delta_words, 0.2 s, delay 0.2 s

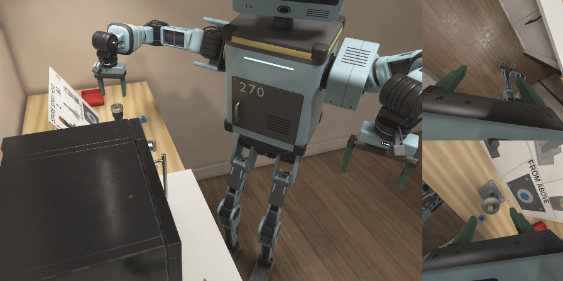R -367 654 1176, 0 100 0, -100 0 3, 73. L 390 510 568, 1 100 1, -87 0 49, 110. Base. Camera 1710, 2 60 80, 100 -4 0

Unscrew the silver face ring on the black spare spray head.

R down 11 tipaway 0 L right 0 B500500500
